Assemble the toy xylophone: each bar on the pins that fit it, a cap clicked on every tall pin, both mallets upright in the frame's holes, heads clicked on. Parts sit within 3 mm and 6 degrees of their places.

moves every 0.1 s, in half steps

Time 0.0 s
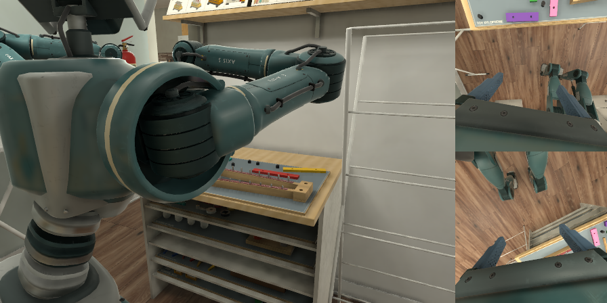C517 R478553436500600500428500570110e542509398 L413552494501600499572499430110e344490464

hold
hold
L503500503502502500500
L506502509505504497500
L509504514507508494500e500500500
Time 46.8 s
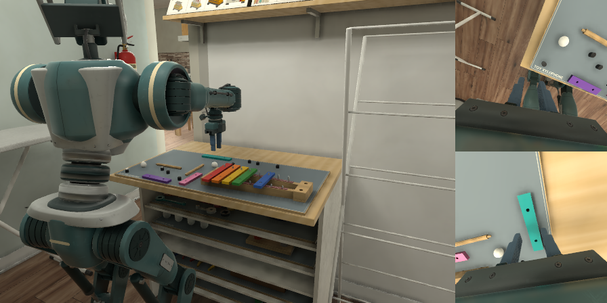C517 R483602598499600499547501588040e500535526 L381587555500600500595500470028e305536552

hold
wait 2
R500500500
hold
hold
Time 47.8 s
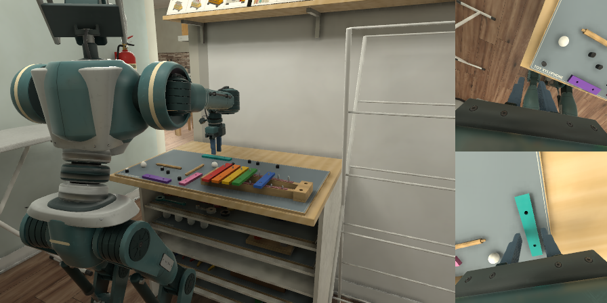C517 R483607599501600500546500589040e498537527 L381587555500600499595500470028e305536552

R500532500
R500524500500498500478
R500512500
hold
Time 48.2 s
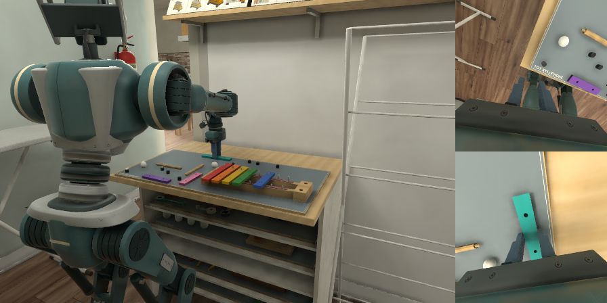C517 R483611599501600500546500589027e497540527 L381587555500600499595500470028e305536552

hold
R500498500
R500488498
R501476496500504500500
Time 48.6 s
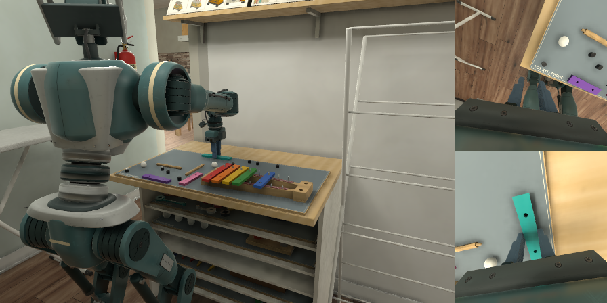C517 R483610599501600500546500589027e497539527 L381587555500600499595500470028e305536552

R509466477500512500500
R518462455500522500500
R531462429500536502500
R538466409500548502500
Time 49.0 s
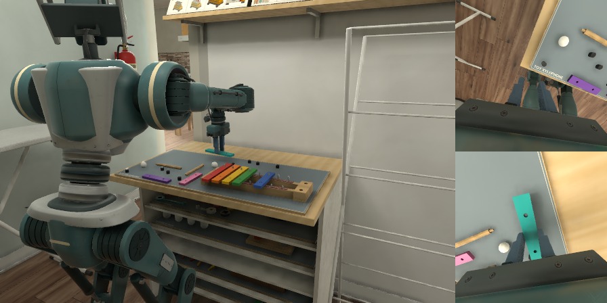C517 R488602587501600501564499577027e510535519 L381587555500600499595500470028e305536552

R545468393499554502500
R547472386498558500500
R549478384498560500500
R549482384499560502500
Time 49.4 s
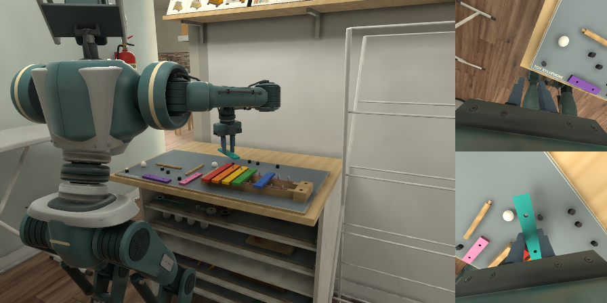C517 R499596563501600501590499543027e530531498 L381587555500600499595500470028e305536552

R549484386499558502500
R549486384498560500500
R549490384498560500500
R551492383498560500500
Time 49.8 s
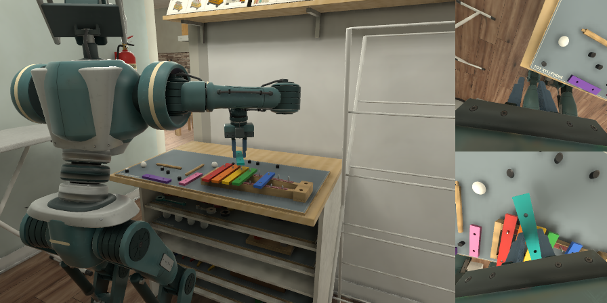C517 R510593538501600501600499499027e539529473 L381587555500600499595500470028e305536552

R549496386498558500500
R545500393498556500500
R538506409498546500500
R531512429498536500500
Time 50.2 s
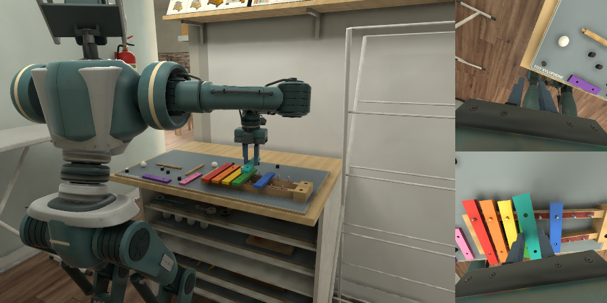C517 R519593516501600500593500462027e540526447 L381587555500600499595500470028e305536552

R520516454498524500500
R511514477500512500500
R504508491500506500500
hold
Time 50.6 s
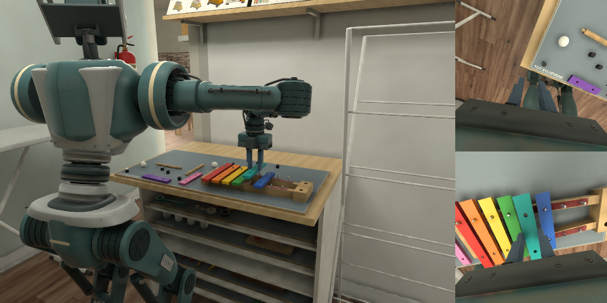C517 R521596511500600500589500454027e538525440 L381587555500600499595500470028e305536552

R500500500
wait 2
R500502500
R500508500498498500500
R500512500
R502512500
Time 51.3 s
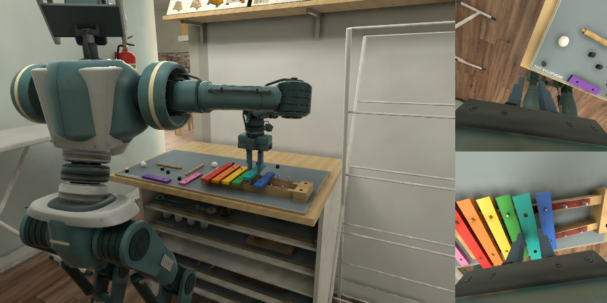C517 R521597511500600499589499455027e539526441 L381587555500600499595500470028e305536552

R502510500
R500510498
R498512499
R500512500
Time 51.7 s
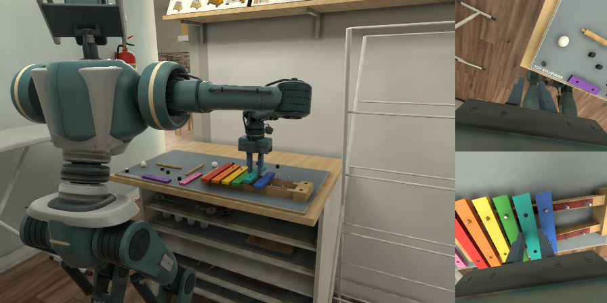C517 R521600511500600499589499455027e539526441 L381587555500600499595500470028e305536552

R500510500
R500510500
R500510500
hold
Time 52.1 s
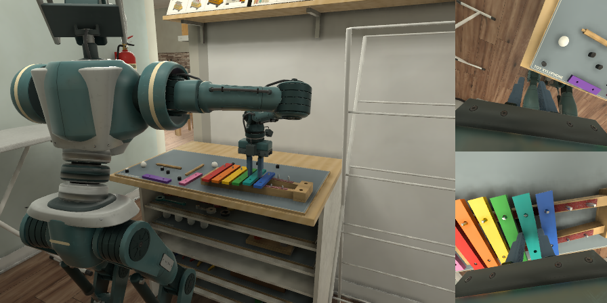C517 R522602511500600499589499455027e539526442 L381587555500600499595500470028e305536552

hold
hold
R500500500500500500510
R500500500500500500508
